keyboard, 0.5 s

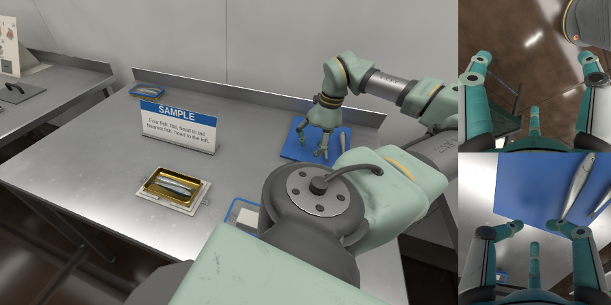R 269 453 501, -2 100 -3, 85 0 -53, 44, tips 0 -30 147, 26 15 146, -26 15 146. L -401 289 -534, 0 100 0, 47 0 88, 142, tips 0 82 147, 71 -41 147, -71 -41 147. Base. Head -62 44. Camera 522, 0 69 72, 100 0 0

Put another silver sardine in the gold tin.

R> d45 f20 w13 i1 q8
